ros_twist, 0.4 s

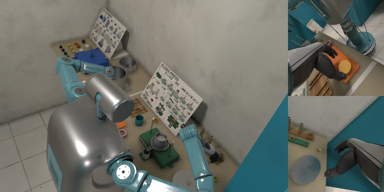R 463 -294 278, -1 -2 -100, 87 -50 0, 80, tips 15 -1 124, 24 94 125, 7 94 125. L 341 410 60, 1 -1 -100, 23 97 -1, 70, tips 15 -4 125, 24 -89 125, 6 -89 125. Base. Camera -200 -653 1264, 45 58 -68, 84 -53 10

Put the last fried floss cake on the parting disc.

right_twist: {linear: {x: 0.000, y: 0.000, z: 0.000}, angular: {x: 0.00, y: 0.00, z: 0.00}}
right_gripper: {position: 0.080}
right_thumb: {thumb_x: 0.000, thumb_y: 0.000, thumb_z: 0.000}
right_index: {index_x: 0.000, index_y: 0.000, index_z: 0.000}
right_middle: {middle_x: 0.000, middle_y: 0.000, middle_z: 0.000}
left_twist: {linear: {x: 0.000, y: 0.002, z: -0.001}, angular: {x: -0.01, y: 0.00, z: -0.03}}
left_gripper: {position: 0.070}
left_thumb: {thumb_x: 0.000, thumb_y: 0.000, thumb_z: 0.000}
left_index: {index_x: 0.000, index_y: 0.000, index_z: 0.000}
left_middle: {middle_x: 0.000, middle_y: 0.000, middle_z: 0.000}
cmd_vel: {linear: {x: 0.000, y: 0.000}, angular: {z: 0.000}}
